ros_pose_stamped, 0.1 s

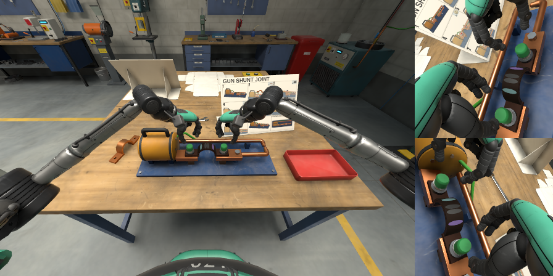R 488 -74 146, -1 0 -100, 71 70 0, 40, tips 15 18 124, 24 74 126, 7 74 125, -10 40 66, -21 39 60. L 483 67 153, 0 -1 -100, -71 71 -1, 40, tips 15 -18 124, 24 -73 126, 6 -74 125, -10 -40 66, -22 -39 60. Base. Head 0 42. Camera 103 0 521, 71 0 -70, 0 -100 0
right_pose: {position: {x: 0.4878, y: -0.0740, z: 0.1458}, orientation: {x: -0.386, y: -0.923, z: 0.000, w: 0.003}}
right_gripper: {position: 0.0405}
right_thumb: {thumb_x: 0.0152, thumb_y: 0.0184, thumb_z: 0.1244}
right_index: {index_x: 0.0238, index_y: 0.0737, index_z: 0.1256}
right_middle: {middle_x: 0.0067, middle_y: 0.0741, middle_z: 0.1253}
right_ring: {ring_x: -0.0098, ring_y: 0.0399, ring_z: 0.0658}
right_little: {little_x: -0.0215, little_y: 0.0386, little_z: 0.0601}
left_pose: {position: {x: 0.4825, y: 0.0665, z: 0.1530}, orientation: {x: -0.384, y: 0.923, z: -0.004, w: 0.000}}
left_gripper: {position: 0.0404}
left_thumb: {thumb_x: 0.0153, thumb_y: -0.0184, thumb_z: 0.1244}
left_index: {index_x: 0.0237, index_y: -0.0734, index_z: 0.1256}
left_middle: {middle_x: 0.0061, middle_y: -0.0741, middle_z: 0.1253}
left_ring: {ring_x: -0.0100, ring_y: -0.0401, ring_z: 0.0661}
left_little: {little_x: -0.0216, little_y: -0.0385, little_z: 0.0602}
base: {forward: 0.0000, left: 0.0000, turn_left: 0.000}
head: {pan: 0.001, tilt: 0.734}

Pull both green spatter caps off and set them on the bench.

right_pose: {position: {x: 0.4876, y: -0.0742, z: 0.1402}, orientation: {x: -0.386, y: -0.923, z: -0.001, w: 0.003}}
right_gripper: {position: 0.0380}
right_thumb: {thumb_x: 0.0153, thumb_y: 0.0192, thumb_z: 0.1243}
right_index: {index_x: 0.0237, index_y: 0.0732, index_z: 0.1256}
right_middle: {middle_x: 0.0067, middle_y: 0.0736, middle_z: 0.1254}
right_ring: {ring_x: -0.0098, ring_y: 0.0405, ring_z: 0.0662}
right_little: {little_x: -0.0209, little_y: 0.0390, little_z: 0.0591}
left_pose: {position: {x: 0.4817, y: 0.0666, z: 0.1405}, orientation: {x: -0.385, y: 0.923, z: -0.003, w: 0.000}}
left_gripper: {position: 0.0380}
left_thumb: {thumb_x: 0.0154, thumb_y: -0.0192, thumb_z: 0.1243}
left_index: {index_x: 0.0236, index_y: -0.0735, index_z: 0.1256}
left_middle: {middle_x: 0.0061, middle_y: -0.0735, middle_z: 0.1253}
left_ring: {ring_x: -0.0100, ring_y: -0.0406, ring_z: 0.0664}
left_little: {little_x: -0.0210, little_y: -0.0390, little_z: 0.0592}
base: {forward: 0.0000, left: 0.0001, turn_left: 0.000}
